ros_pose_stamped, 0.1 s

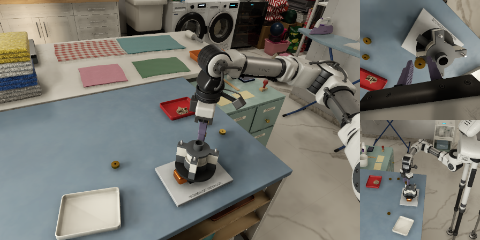R 622 148 143, 0 0 -100, -78 63 0, 33. Base. Camera 189 476 582, 70 -40 -60, -45 -89 7
pose: {position: {x: 0.6222, y: 0.1481, z: 0.1430}, orientation: {x: 0.431, y: -0.902, z: -0.001, w: 0.002}}
gripper: {position: 0.0330}
base: {forward: 0.0000, left: 0.0000, turn_left: 0.000}

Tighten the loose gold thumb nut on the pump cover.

pose: {position: {x: 0.6222, y: 0.1481, z: 0.1430}, orientation: {x: 0.489, y: -0.872, z: 0.000, w: 0.002}}
gripper: {position: 0.0000}
base: {forward: -0.0002, left: 0.0001, turn_left: 0.000}
